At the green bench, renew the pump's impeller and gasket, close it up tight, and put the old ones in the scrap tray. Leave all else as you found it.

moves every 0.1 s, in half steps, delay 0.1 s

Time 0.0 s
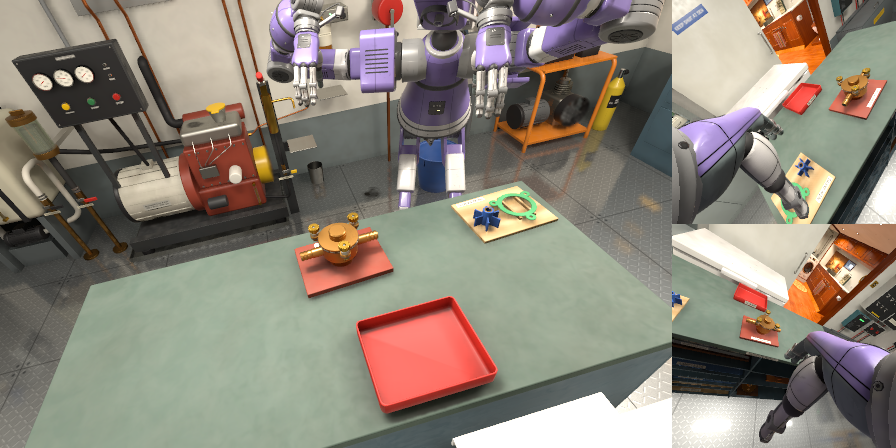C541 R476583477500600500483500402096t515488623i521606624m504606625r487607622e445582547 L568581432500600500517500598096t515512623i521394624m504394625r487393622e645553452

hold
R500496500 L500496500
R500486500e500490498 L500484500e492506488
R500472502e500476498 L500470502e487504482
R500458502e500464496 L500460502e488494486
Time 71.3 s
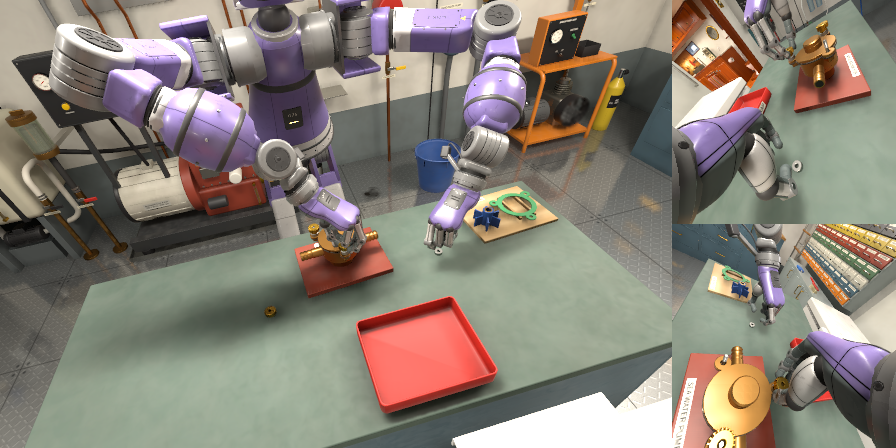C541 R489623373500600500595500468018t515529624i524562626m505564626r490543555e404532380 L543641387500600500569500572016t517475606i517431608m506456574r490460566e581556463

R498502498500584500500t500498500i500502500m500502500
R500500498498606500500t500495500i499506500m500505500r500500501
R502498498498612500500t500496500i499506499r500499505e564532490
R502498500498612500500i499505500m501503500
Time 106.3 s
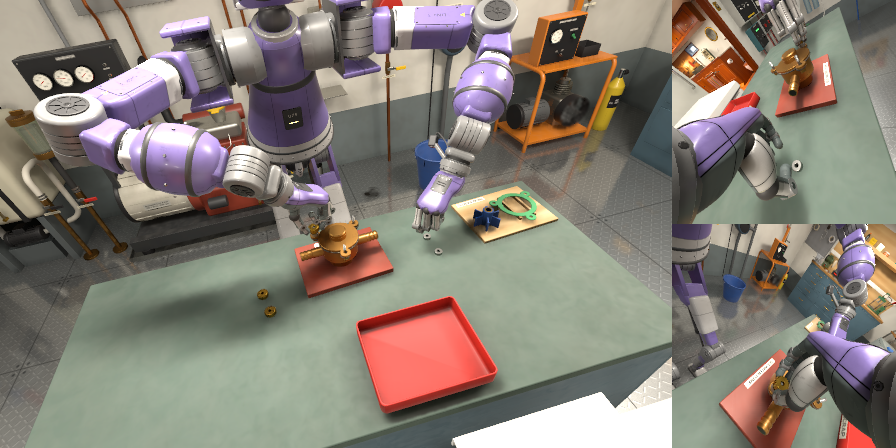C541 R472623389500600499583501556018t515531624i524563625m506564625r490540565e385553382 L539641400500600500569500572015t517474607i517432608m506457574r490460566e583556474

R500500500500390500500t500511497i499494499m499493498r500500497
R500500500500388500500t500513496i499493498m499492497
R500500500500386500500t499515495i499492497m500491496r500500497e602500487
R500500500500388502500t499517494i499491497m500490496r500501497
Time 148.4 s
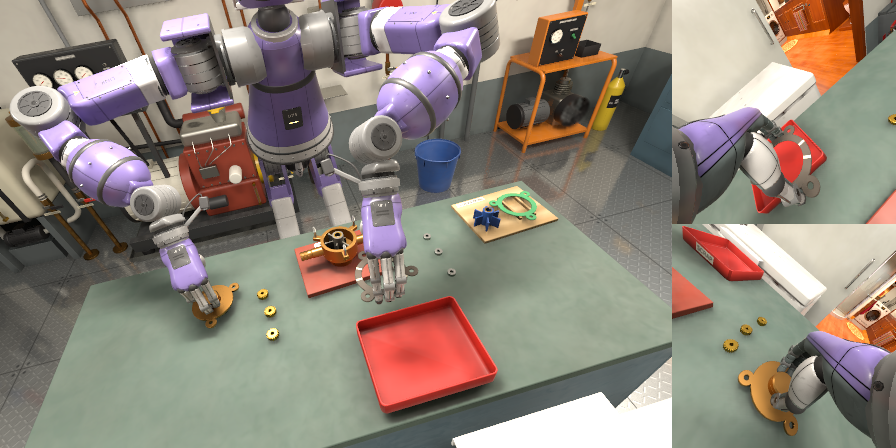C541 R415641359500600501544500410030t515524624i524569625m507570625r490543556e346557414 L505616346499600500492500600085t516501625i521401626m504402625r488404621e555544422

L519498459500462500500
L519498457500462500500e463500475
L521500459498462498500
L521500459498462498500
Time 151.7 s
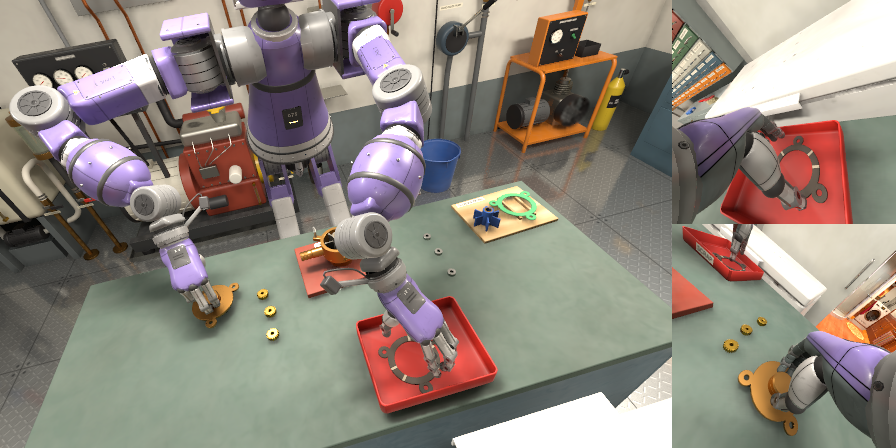C541 R415641359500600501544500410030t515524624i524569625m507570625r490543556e346557414 L516637323500600499427500569096t515510623i521399626m504395625r488397621e525563407

Lt500501500
hold
Li501497499
hold
Li500497499m500507500r500502501
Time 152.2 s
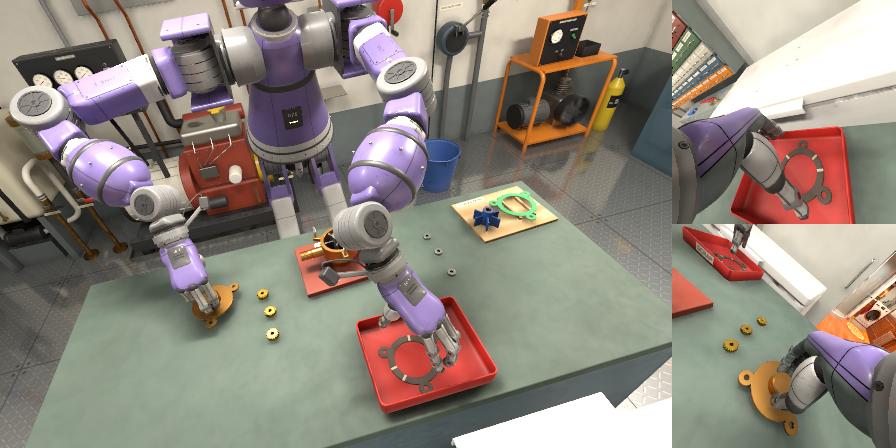C541 R415641359500600501544500410030t515524624i524569625m507570625r490543556e346557414 L516634323500600500427500569096t515513623i521397625m504394625r488393621e525563407

Li497497499m500527495r500522501
Rt501520494i499491498m499490497 Li495498499m501556473r501554486
Li495499499m502553457r502560460
Lm501532460r502541446
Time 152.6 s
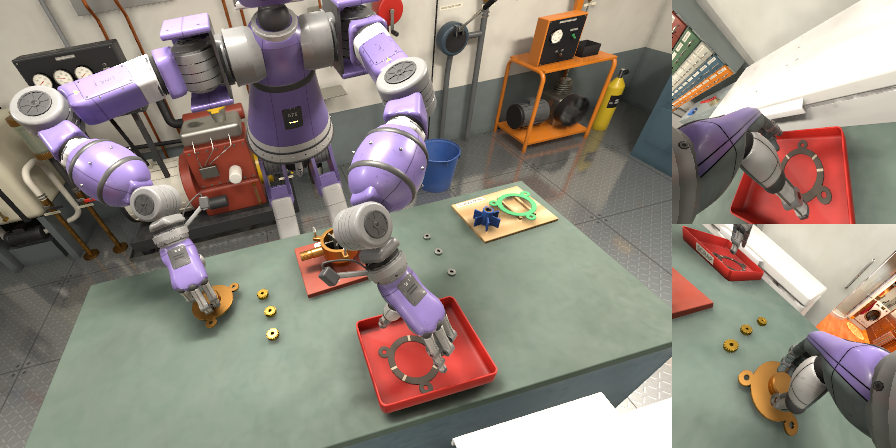C541 R415641359500600501544500410030t515524624i524569625m506570625r490543556e346557414 L516634323500600500427500569081t515513623i518395624m506438611r488433616e525563407

Lm500508476r502514463
Lm501502490r501503485
Lm500501494r500500494
L500498502t500497501i500503501
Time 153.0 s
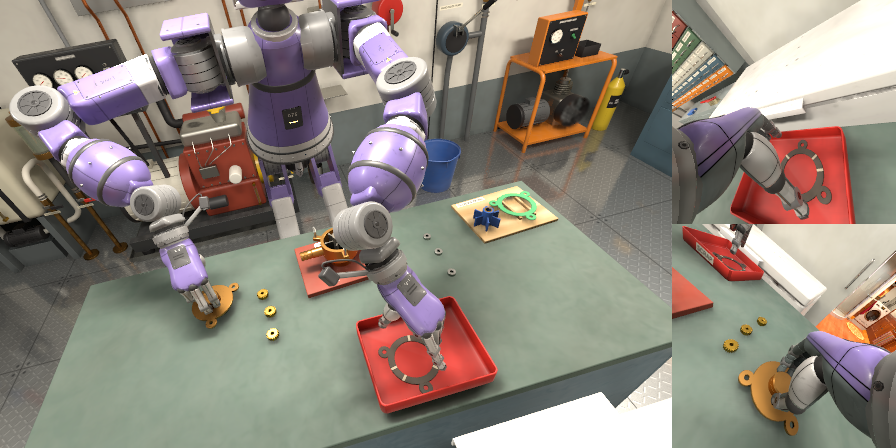C541 R415641359500600501544500410030t515525624i524570625m506571625r490543556e346557414 L516634323500600500427500569071t515513623i515397625m506457576r490460569e525563407

L500488502t500492502i500508501m500500498e504486498
L500474500t500489501i500512500e506476498
L500452500500502500500t500488501i500510500
L498432504t500489499i500509499
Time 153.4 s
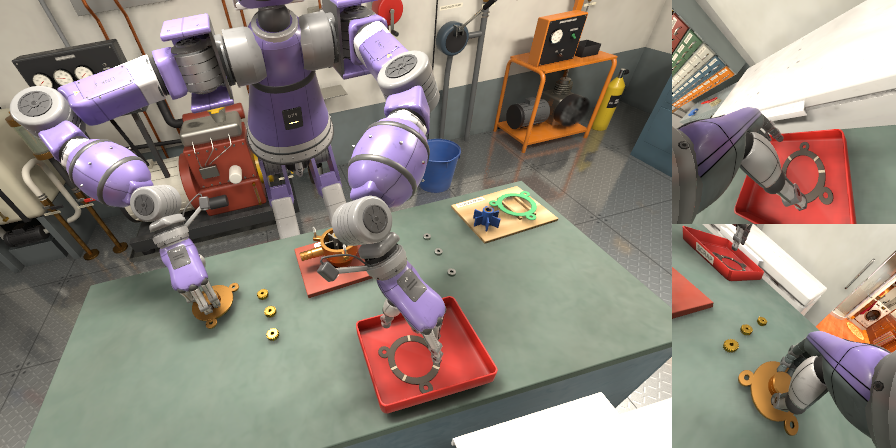C541 R415641359500600501544501410030t515525624i524570625m506571625r490543556e346557414 L516631323500600500427500569056t515503625i515408626m506457574r490460566e526560407

L494428512500508500500t500490500i500511500
L491438522502516500500t500489500i500512500
L485462533502524500500t500488500i500512500
L477480543500532500500t500489500i500510500e551468522
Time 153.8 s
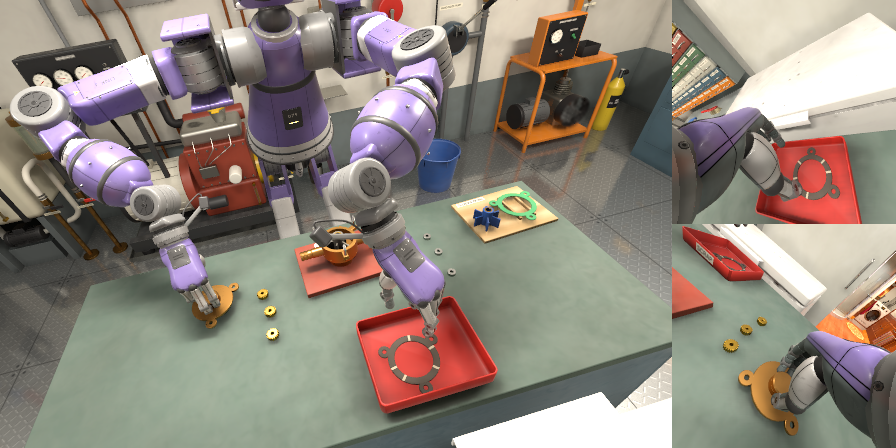C541 R415641359500600501544500410030t515525624i524570625m506571625r490543556e346557414 L514616327500600500435500576034t515488625i515423626m506457574r490460566e535549410

L476494551500536500500t500491500i500505500e553470528
L474498553500538502500t500502500i500501500
L474500553502538502500t500497499i500506499m500500499r500500498
L474502553502538500500t500499500i500502500m500500501r500500499
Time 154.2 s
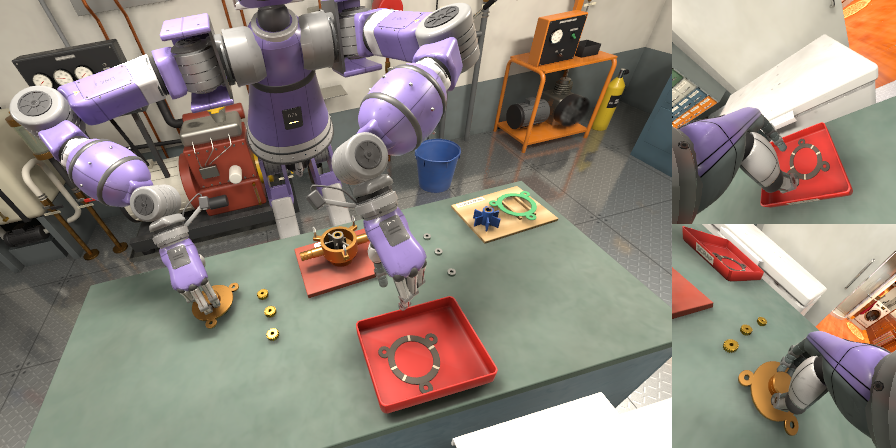C541 R415641359500600501544500410030t515525624i524570625m506571625r490543556e346557414 L509616337500600499455501589026t515483625i516427625m506457574r490460566e543545414

L474500553502538500500t500495500
L474500553502538502500t500496500m500500501r500500501
L476500553500538502500t500496499i500504499m500500499e533488527
L476500553500538500500t499498500i499500500m500499500
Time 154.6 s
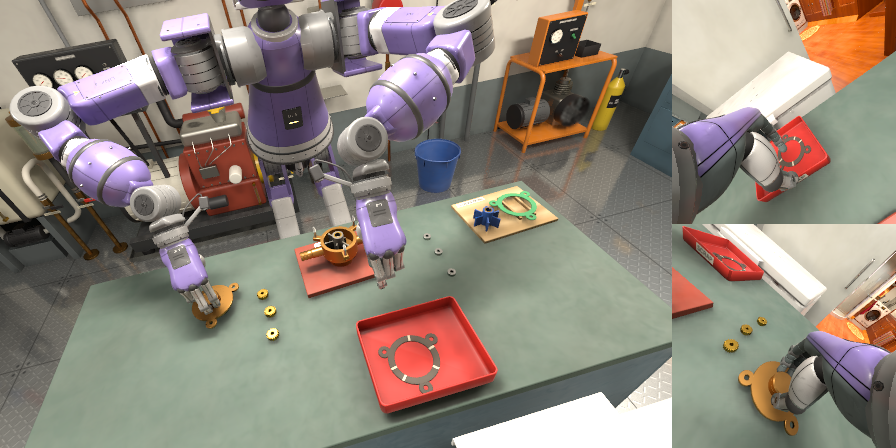C541 R415641359500600501544500410030t515525624i524570625m506571625r490543556e346557414 L503615349500600499485501599019t515477624i516430625m506457574r490460566e554543421

L474500553502538500500t500498500i500503500
L474500551502538500500t500494499i500506499m500500498r500500498
L474500551500538502500t500500501i500499500m500501500r500501500
L476500551500536502500t500502500m500500501r500500501
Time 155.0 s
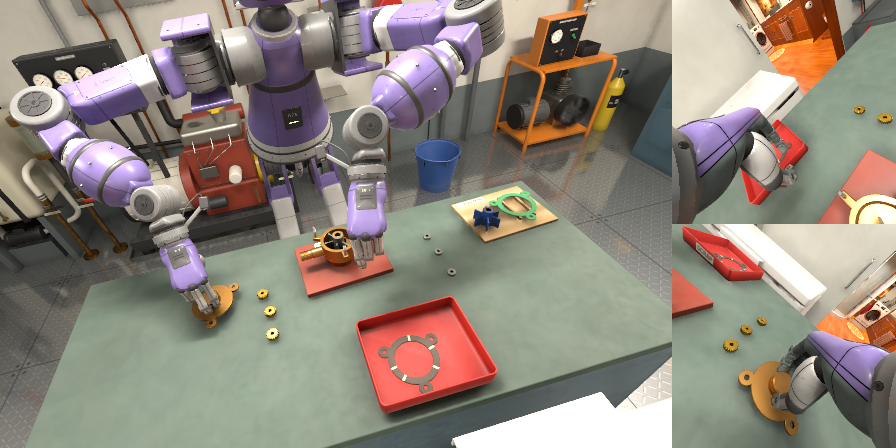C541 R415641359500600501544500410030t515525624i524570625m506571625r490543556e346557414 L497615360500600499514501599013t515474624i516434625m506457573r490460565e559542426

L476502553502536500500m500500501r500500501e515490518
L474502553502538500500e513486516
L474500551500538500500
L474500553500538500500
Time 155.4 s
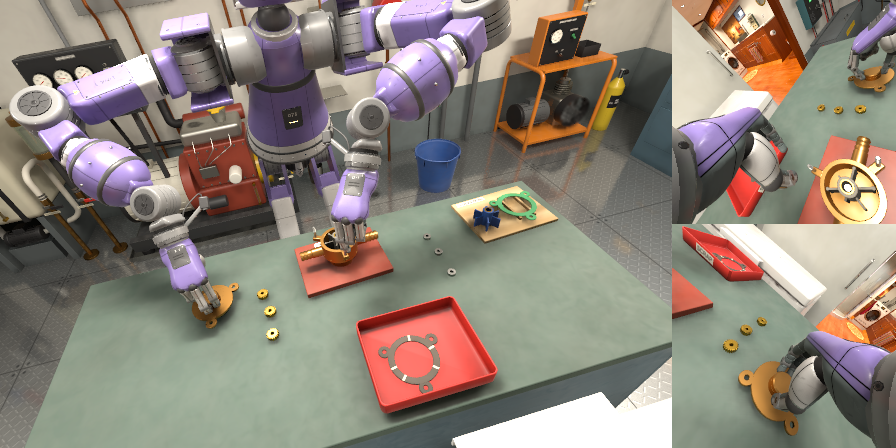C541 R415641359500600501544501410030t515525624i524570625m506571625r490543556e346557414 L492616372500600500540500591019t515477624i515430625m506457574r490460566e563541430

L474498553502538500500
L476502551502536500500
L478506545502532502500
L483510535500526502500e502494504
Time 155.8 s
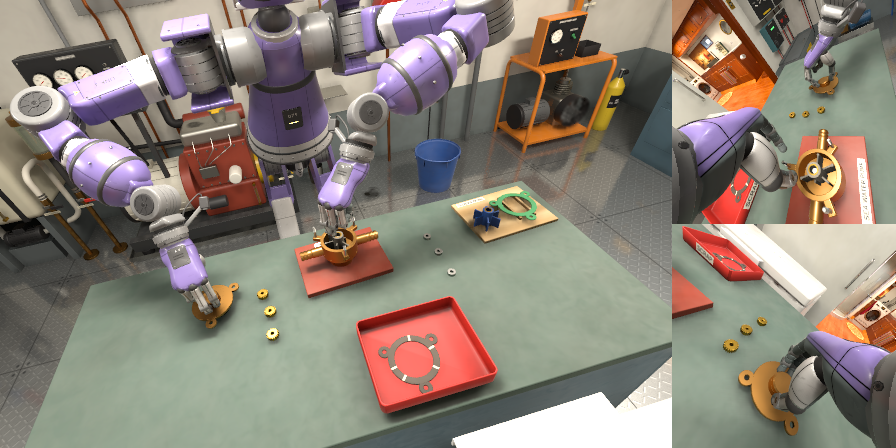C541 R415641359500600501544500410030t515525624i524570625m506571625r490543556e346557414 L487616382500600500563500578019t515477624i515430625m506457574r490460566e564539432

L489514522500516500500
L492512512500508500500
L498508506502504500500
hold
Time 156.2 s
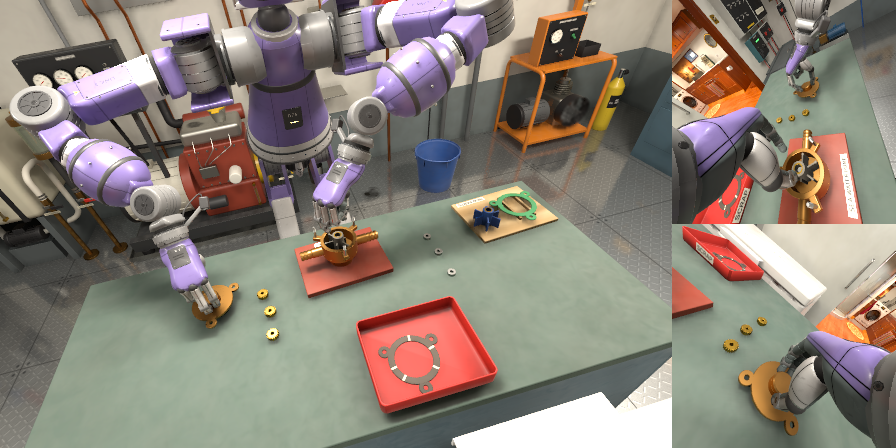C541 R415641359500600501544500410030t515525624i524570625m506571625r490543556e346557414 L485618385500600500569500572019t515477624i515430625m506457574r490460566e564539432

L500500500
hold
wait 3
L500506502
L500512502
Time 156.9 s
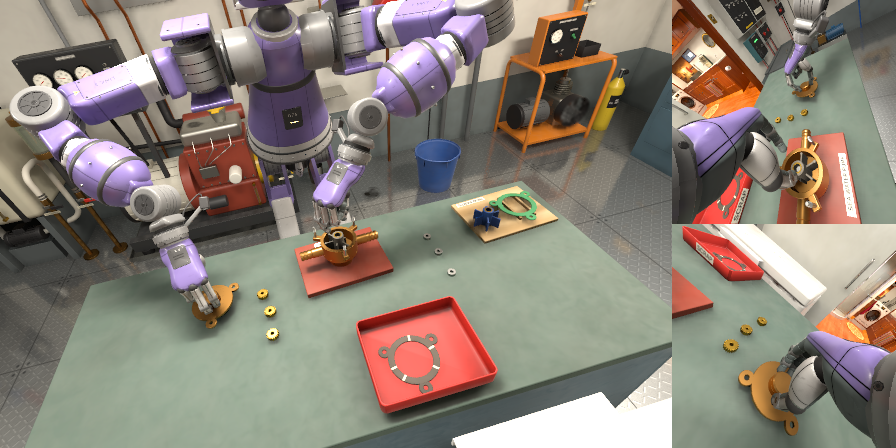C541 R415641359500600501544500410030t515525624i524570625m506571625r490543556e346557414 L485618385500600500569500572019t515477624i515430625m506457574r490460566e564539432

L502524502
L502532500
L500538500
L500536500
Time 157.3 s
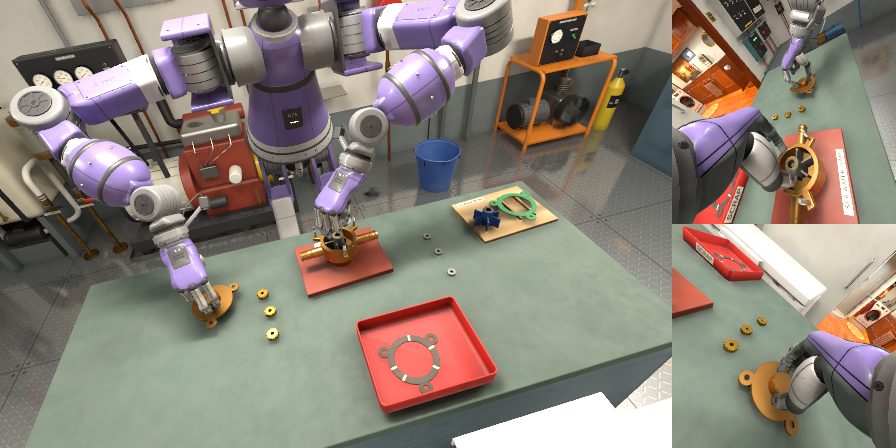C541 R415641359500600501544500410030t515525624i524570625m506571625r490543556e346557414 L485625386500600500569500572019t515477624i515430625m506457574r490460566e564545431

L500532500
L500522500
L500512500
hold
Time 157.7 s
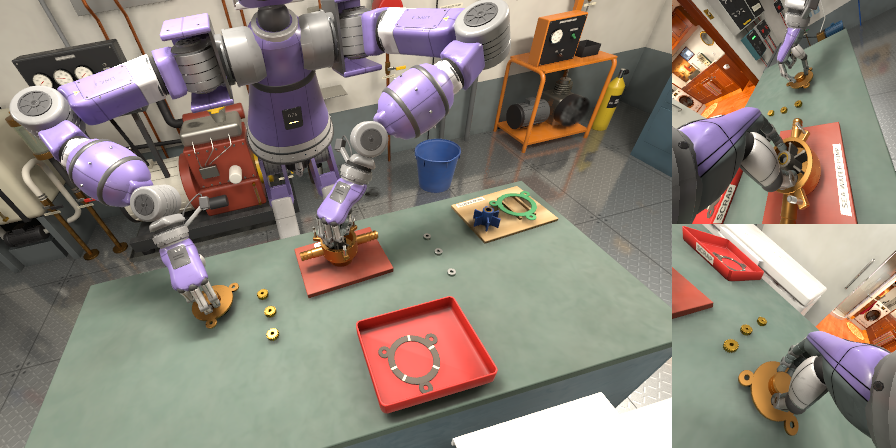C541 R415641359500600501544500410030t515525624i524570625m506571625r490543556e346557414 L485630386500600500569500572019t515477624i515430625m506457574r490460566e564549430

hold
Lt500498500i500502500
Lt500496500i500505500
hold
Lt500496500i500505500
Li500505500
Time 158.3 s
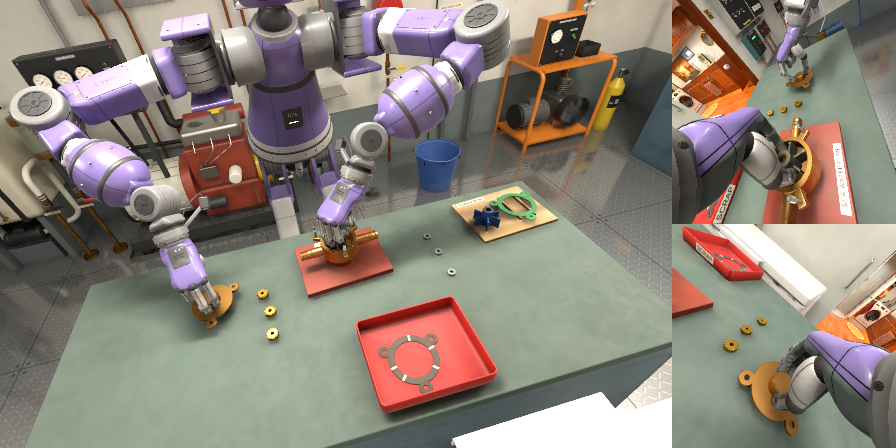C541 R415641359500600501544500410030t515525624i524570625m506571625r490543556e346557414 L485630385500600500569500572013t515473624i516434625m506457574r490460566e564549430

Lt500497500i500505500
Lt500500501i499500500
Lt501487496i502515495m500500499r500500499
Lt503472489i505529487m500500497r500500497
Lt505461481i508538479
Lm500500497r500500497
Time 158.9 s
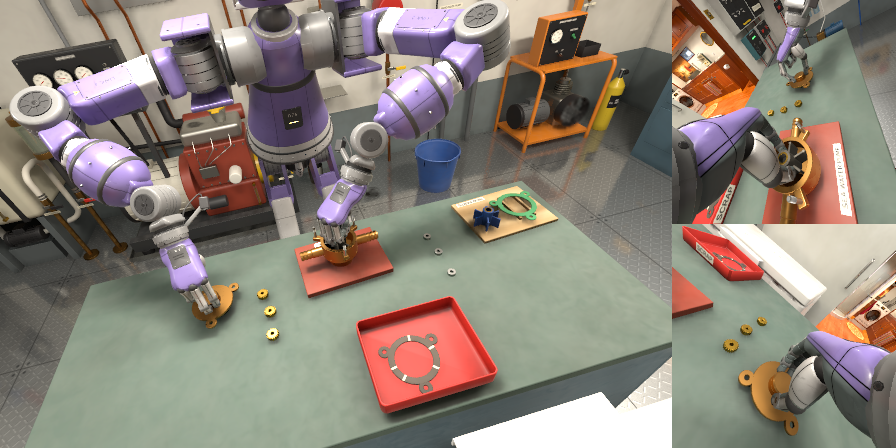C541 R415641359500600501544500410030t515525624i524570625m506571625r490543556e346557414 L485630385500600500569500572008t515470624i516438625m506457573r490460565e564549430

Li507538479m500500497r500500497
Lt505462482m500500497
Lm500500497r500500497
L500498500
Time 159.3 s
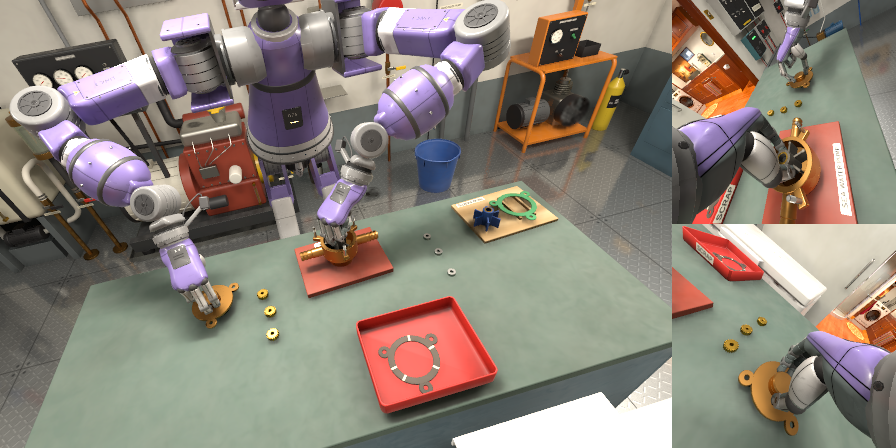C541 R415641359500600501544500410030t515525624i524570625m506571625r490543556e346557414 L485630386500600500569500572007t515469624i516438625m506456569r490460561e564549430

L500496500m500500497r500499497
L500492500
L500486500m500500497r500499498
L500480500
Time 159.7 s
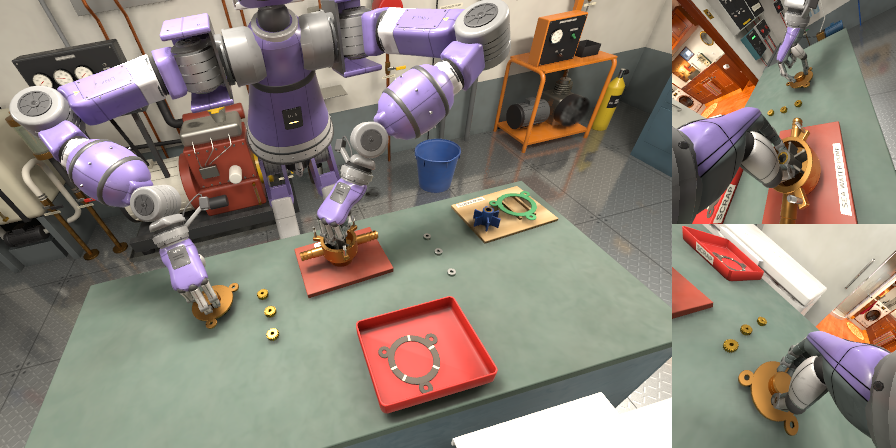C541 R415641359500600501544501410030t515525624i524570625m506571625r490543556e346557414 L485629386500600500569500572007t515469624i516438625m506456565r490459558e564549431

L498472500i508539478m500499498r500499499
L498464500e498468502
L500450500e498456506
L502440498e500450510
